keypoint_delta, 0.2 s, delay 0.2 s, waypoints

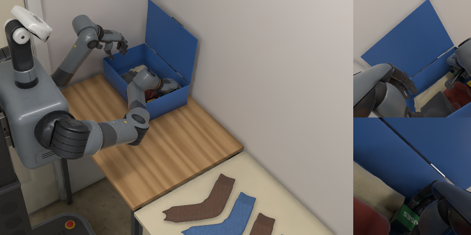R 66 1412 1552, 16 99 6, 80 -16 58, 46, tips 17 15 124, 26 77 125, 6 78 124, -15 78 121. L -161 1210 1578, 13 99 10, -77 17 -61, 34, tips 17 -21 123, 26 -72 125, 6 -72 124, -15 -72 121. Base. Camera 2242, 5 70 71, 100 -7 0

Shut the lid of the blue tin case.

R496466502503500497502500498t499500500i500500500m500500500r500500500 L500499501496502495503500501t500500500i500500500r500500500 B500500500
